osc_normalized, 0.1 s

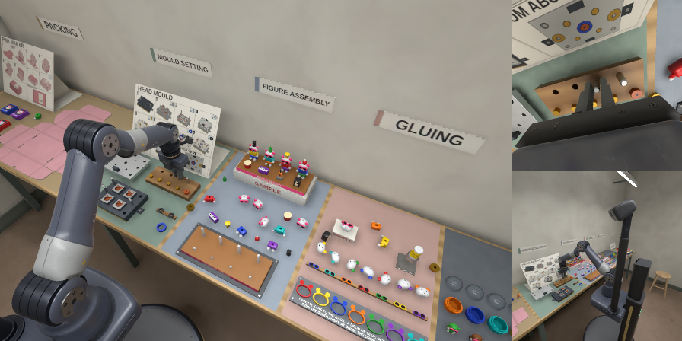R 618 94 847, 0 0 -100, -2 -100 0, 15. Base. Camera 48 -525 1736, 61 29 -74, 43 -90 0

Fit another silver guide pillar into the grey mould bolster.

[0.000, 0.000, 0.000, 0.000, 0.000, 0.000, 1.00, 0.000, 0.000, 0.000]
